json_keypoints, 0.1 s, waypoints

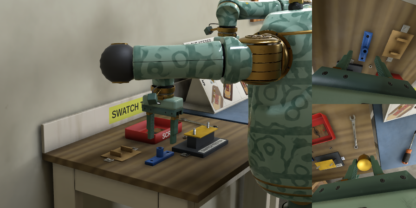R 406 -286 1061, 1 1 -100, 0 -100 -1, 37. L 393 134 928, 1 0 -100, 100 0 1, 66. Base. Camera -387 1345 1387, 54 -81 -24, -83 -56 1
{"right": {"points": [405.1, -287.3, 1181.4, 405.8, -257.9, 1061.6, 405.8, -315.1, 1061.2]}, "left": {"points": [392.2, 134.3, 1048.2, 436.0, 134.1, 928.5, 349.9, 133.9, 928.0]}, "base": [0.0, 0.0, 0.000]}

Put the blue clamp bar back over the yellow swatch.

{"right": {"points": [406.5, -287.0, 1183.0, 406.4, -261.0, 1063.0, 406.4, -313.0, 1063.0]}, "left": {"points": [392.2, 141.7, 1040.7, 436.5, 142.3, 921.1, 350.4, 141.8, 920.2]}, "base": [0.7, -0.1, 0.000]}
